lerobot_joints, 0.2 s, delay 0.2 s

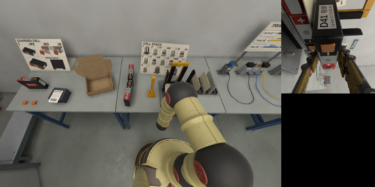R joints -21 6 83 95 51 -95 94, 512 -43 121, 87 -49 2, -2 1 100, 44. Torso joints 271. Base. Camera 45 204 896, 49 9 -86, 17 -98 0
{"j1.pos": -21.0, "j2.pos": 6.5, "j3.pos": 83.5, "j4.pos": 95.3, "j5.pos": 50.5, "j6.pos": -94.7, "j7.pos": 94.3, "grip.pos": 34, "t1.pos": 271.1, "forward.pos": 0.0, "left.pos": 0.0, "turn_left.pos": 0.0}

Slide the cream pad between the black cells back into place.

{"j1.pos": -26.5, "j2.pos": 6.9, "j3.pos": 84.0, "j4.pos": 94.0, "j5.pos": 56.2, "j6.pos": -95.7, "j7.pos": 95.2, "grip.pos": 27, "t1.pos": 271.5, "forward.pos": 0.1, "left.pos": 0.0, "turn_left.pos": 0.0}
